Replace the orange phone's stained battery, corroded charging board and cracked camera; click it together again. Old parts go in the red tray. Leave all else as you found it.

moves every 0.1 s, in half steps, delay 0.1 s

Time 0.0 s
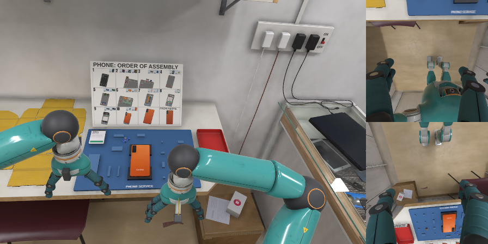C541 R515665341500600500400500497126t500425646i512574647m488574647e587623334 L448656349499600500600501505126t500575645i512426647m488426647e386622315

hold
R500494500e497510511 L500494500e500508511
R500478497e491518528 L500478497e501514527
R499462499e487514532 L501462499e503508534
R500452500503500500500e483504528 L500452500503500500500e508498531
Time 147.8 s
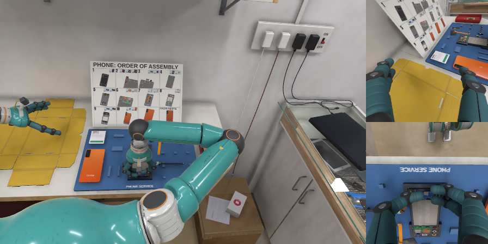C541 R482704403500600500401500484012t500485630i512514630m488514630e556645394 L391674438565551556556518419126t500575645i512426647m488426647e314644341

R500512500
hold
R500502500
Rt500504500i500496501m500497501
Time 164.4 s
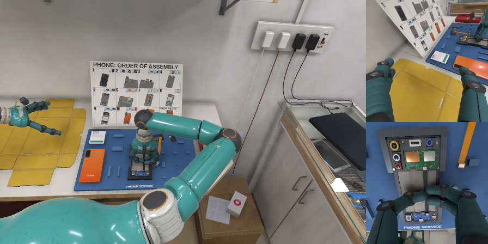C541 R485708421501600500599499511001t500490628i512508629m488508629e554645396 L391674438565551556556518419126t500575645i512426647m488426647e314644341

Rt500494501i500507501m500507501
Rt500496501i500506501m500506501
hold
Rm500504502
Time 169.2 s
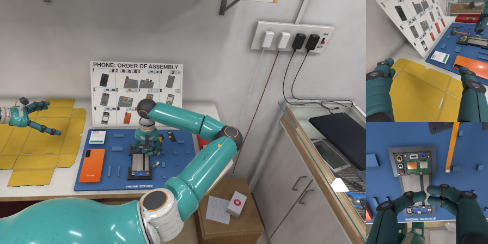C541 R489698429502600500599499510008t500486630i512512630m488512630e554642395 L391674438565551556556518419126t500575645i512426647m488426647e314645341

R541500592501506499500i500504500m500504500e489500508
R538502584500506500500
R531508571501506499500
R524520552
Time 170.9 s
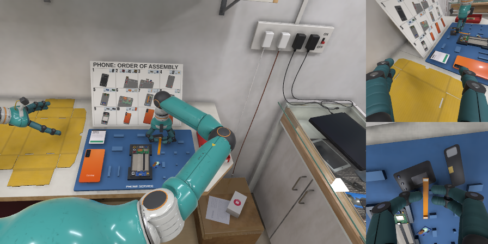C541 R500709452502600499600498505015t500483630i512515630m488516630e550648399 L391674438565551556556518419126t500575645i512426647m488426647e314644341

R500510500
R500510500
hold
hold
R500506500500500500500t500504500i500496500m500496500
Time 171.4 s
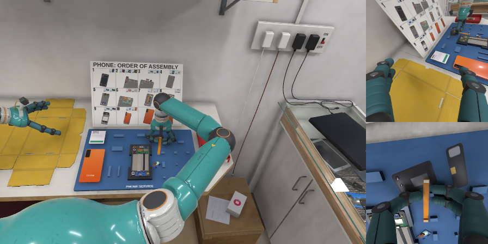C541 R499710452502600500600498505015t500484629i512515630m488516630e550648399 L391674438565551556556518419126t500575645i512426647m488426647e314644341

Rt500505500i500495500m500495500
hold
Rt500503500i500495500m500495500
Rt500503501
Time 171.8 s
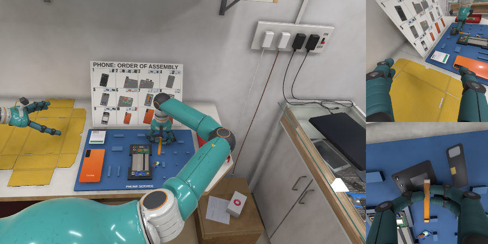C541 R499710452502600500600498505006t500488629i512511630m488511630e550648399 L391674438565551556556518419126t500575645i512426647m488426647e314644341

Rt500498501i500495501m500496501
Ri500495500m500496500
Rt500500499i500500499m500499500
Rt500504498i500500499m500500499
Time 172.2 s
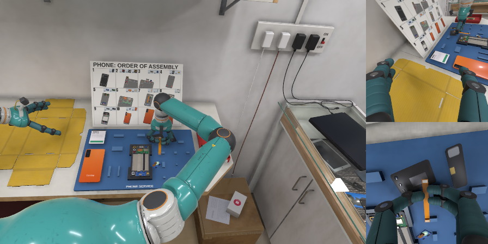C541 R500710452502600500600498505003t500487629i512507631m488508630e551648399 L391674438565551556556518419126t500575645i512426647m488426647e314644341

hold
Ri500499500m500499500
hold
R500502500
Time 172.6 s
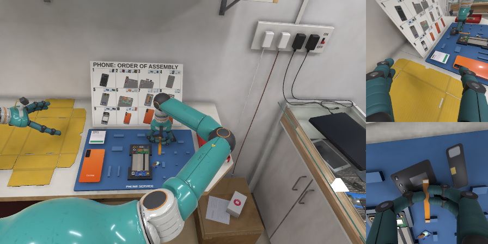C541 R499710452502600500600498505003t500489628i512509630m488509630e550648399 L391674438565551556556518419126t500575645i512426647m488426647e314644341

R500498500
R500490500
R500480500i500498499m500498499
R500476500
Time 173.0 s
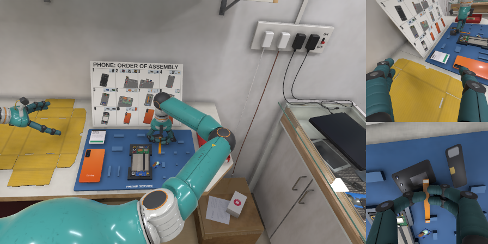C541 R499708452502600500600498505002t500490628i512508630m488509630e550647399 L391674438565551556556518419126t500575645i512426647m488426647e314644341

R500474500
R500474500
R500482500
hold
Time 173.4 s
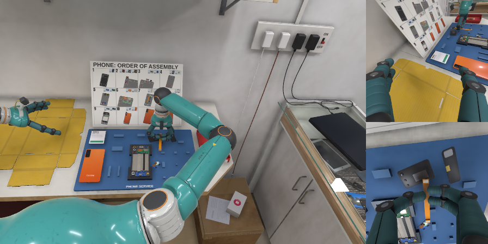C541 R499703452502600500600498505002t500490628i512508630m488509630e550646399 L391674438565551556556518419126t500575645i512426647m488426647e314644341

hold
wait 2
R497482494
R490464487
R470470462500498500500
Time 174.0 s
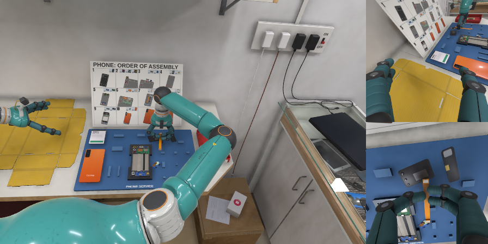C541 R499700451502600500600498505002t500490628i512508630m488509630e551644399 L391674438565551556556518419126t500575645i512426647m488426647e314644341

R451490436500496500500e504486496
R442498422500494500500
R439500419500494500500
R446506429
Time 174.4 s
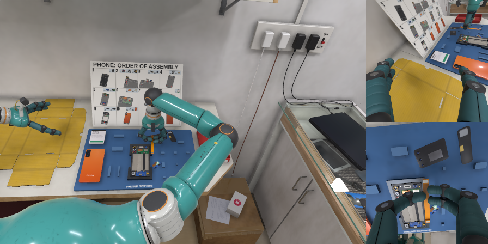C541 R488697437502600501600498508002t500490628i512508630m488509630e550642398 L391674438565551556556518419126t500575645i512426647m488426647e314645341

R458514446497498500500
R472522463
R483528477499498501500
R493520490
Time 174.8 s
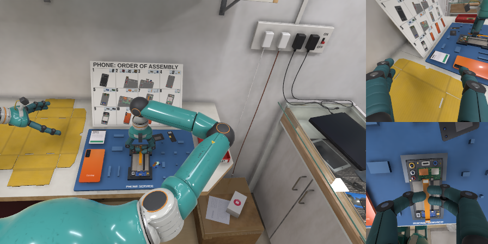C541 R480701427502600500599498510002t500490628i512508630m488509630e548644400 L391674438565551556556518419126t500575645i512426647m488426647e314645341

hold
hold
hold
hold
R500512500
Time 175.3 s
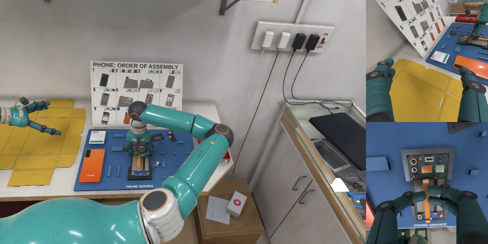C541 R479703426502600500599498511002t500490628i512508630m488509630e548645400 L391674438565551556556518419126t500575645i512426647m488426647e314645341

R500524500
R500524500
R500514500
R500510500
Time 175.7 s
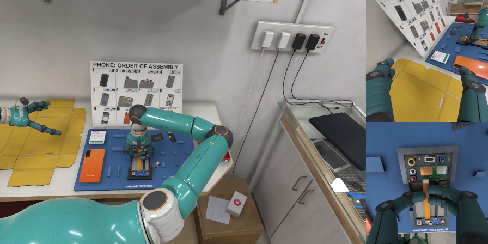C541 R479707426502600500599498511002t500490628i512508630m488509630e548647400 L391674438565551556556518419126t500575645i512426647m488426647e314645341

R500508500t500502499
Rt500501500i500500499m500500499
R500504500t500497501i500504501m500503501
Rt500495501i500506501m500506501
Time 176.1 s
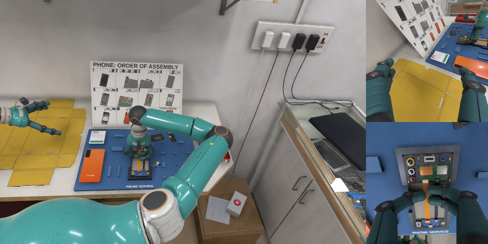C541 R479708426502600500599498511002t500490628i512509629m488509629e548647400 L391674438565551556556518419126t500575645i512426647m488426647e314645341

Rt500494501i500506501
Rt500495502i500506502m500506502
Rt500495502i500505502m500505502
hold
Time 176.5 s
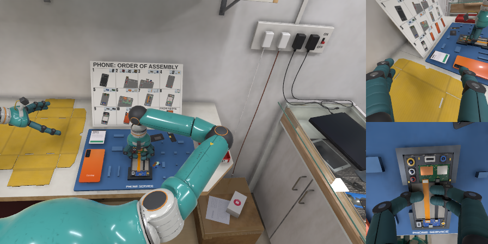C541 R479708426502600500599498511011t500485629i512514630m488514630e548647400 L391674438565551556556518419126t500575645i512426647m488426647e314645341

R500502500i500504502m500504502
R500496500
R501490499t500504501i500497501m500498501
R501486496t500506500i500495500m500495500
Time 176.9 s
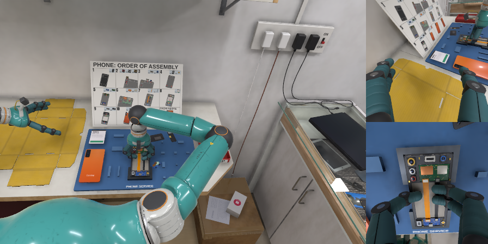C541 R479707426502600500599498511017t500483630i512517632m488517631e548647400 L391674438565551556556518419126t500575645i512426647m488426647e314645341

R501484490i500494499m500494499
R504484484t500504499i500494499m500494499
R504486482t500503499i500494499m500494499
R503486480t500503500i500495500m500495500
